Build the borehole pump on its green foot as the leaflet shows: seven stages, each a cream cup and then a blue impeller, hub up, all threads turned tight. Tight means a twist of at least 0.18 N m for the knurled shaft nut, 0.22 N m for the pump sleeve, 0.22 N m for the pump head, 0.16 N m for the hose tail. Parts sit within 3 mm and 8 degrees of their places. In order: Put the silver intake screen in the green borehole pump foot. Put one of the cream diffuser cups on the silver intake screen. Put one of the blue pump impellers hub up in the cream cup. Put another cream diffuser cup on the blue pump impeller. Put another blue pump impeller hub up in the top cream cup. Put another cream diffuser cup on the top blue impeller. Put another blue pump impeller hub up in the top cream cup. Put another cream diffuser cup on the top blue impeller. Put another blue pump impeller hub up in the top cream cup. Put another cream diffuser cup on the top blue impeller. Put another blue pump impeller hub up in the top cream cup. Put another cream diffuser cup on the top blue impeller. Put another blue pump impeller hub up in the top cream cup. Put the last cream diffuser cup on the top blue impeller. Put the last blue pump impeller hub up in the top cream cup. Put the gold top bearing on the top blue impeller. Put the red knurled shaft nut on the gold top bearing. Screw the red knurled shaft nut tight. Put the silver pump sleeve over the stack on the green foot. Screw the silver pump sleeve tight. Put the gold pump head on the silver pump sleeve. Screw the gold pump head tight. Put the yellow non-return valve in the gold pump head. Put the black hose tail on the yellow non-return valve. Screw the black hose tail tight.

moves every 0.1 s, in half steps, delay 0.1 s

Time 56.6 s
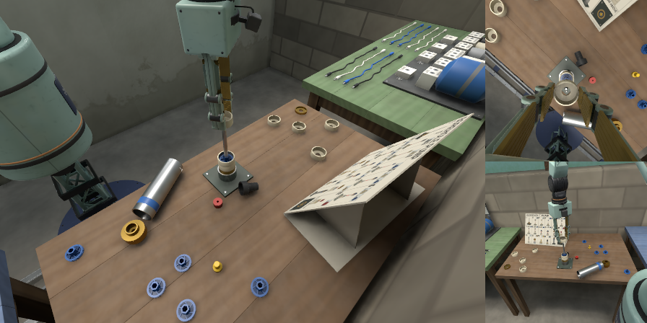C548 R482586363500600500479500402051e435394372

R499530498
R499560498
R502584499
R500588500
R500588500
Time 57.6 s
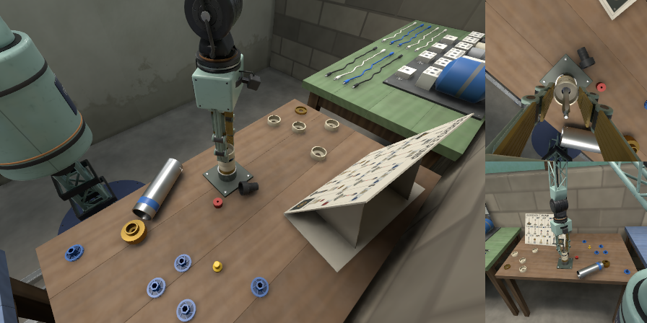C548 R482616362499600500480500402051e455417368

R500510500
hold
hold
R500504500500500500514
hold
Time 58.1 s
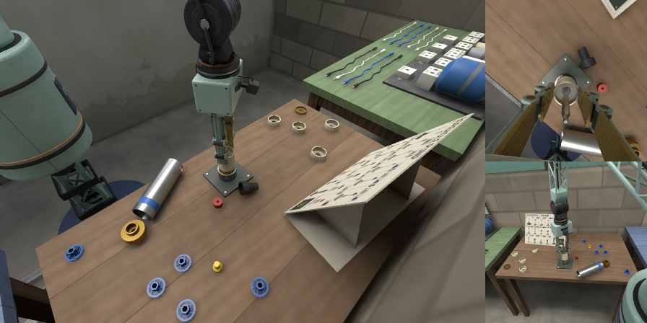C548 R482618362500600500480500402051e456419368

hold
hold
R500498500
hold
hold
R500466500
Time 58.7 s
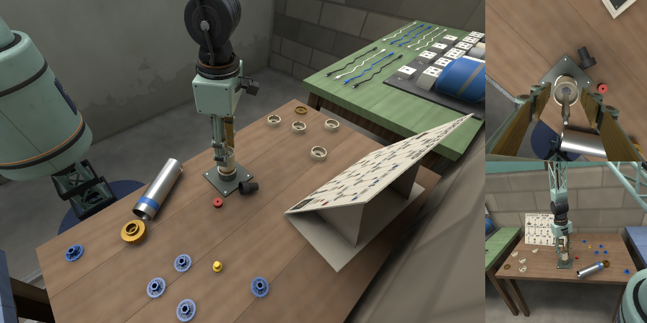C548 R482619362500600500480500402065e456419368

R500430500
R498402501
R499398498
R496400484501502502500
R487412464501504502469
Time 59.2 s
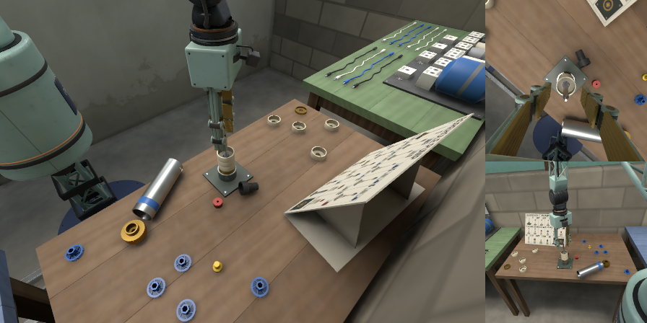C548 R482597362501600500479500402065e440399370

R476446433501506502500
R468480410501508502500
R465506396499510503500
R462516395499510503500
R463524397498508501500
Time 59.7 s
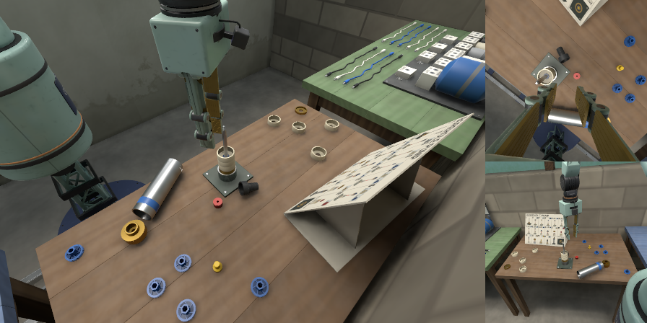C548 R475588343501600501474501404035e431394358

R464532399498508501500
R466540402497508502500
R465546405497508502500
R466556411497508502500
R468564415496508500500
